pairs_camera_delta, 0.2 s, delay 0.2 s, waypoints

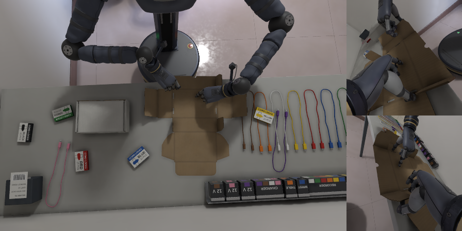R -14 -160 970, 10 22 97, 77 60 -21, 30, tips 16 16 107, 16 78 108, 6 43 75, -10 40 66, -21 39 59. L 178 -104 991, -1 14 99, 100 -6 2, 69, tips 15 11 122, 15 -103 125, 7 -43 74, -10 -40 66, -21 -39 59. Base. Camera 1778, 1 -14 -99

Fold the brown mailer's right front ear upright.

R: position x=+54 y=+3 z=-5 rotation rx=+0.4 ry=+0.3 rz=+6.0 grip=-1 thumb thumb_x=+1 thumb_y=+0 thumb_z=-1 index index_x=+0 index_y=+0 index_z=+0 middle middle_x=+0 middle_y=+0 middle_z=+0 ring ring_x=+0 ring_y=+0 ring_z=+0 little little_x=+0 little_y=+0 little_z=+0 | L: position x=+3 y=+0 z=+10 rotation rx=+0.2 ry=+1.0 rz=+0.1 grip=-15 thumb thumb_x=-1 thumb_y=-4 thumb_z=+1 index index_x=+0 index_y=+12 index_z=+3 ring ring_x=+0 ring_y=+0 ring_z=+0 little little_x=+1 little_y=+1 little_z=-1 | base forward=+0 left=+0 turn_left=+0.0
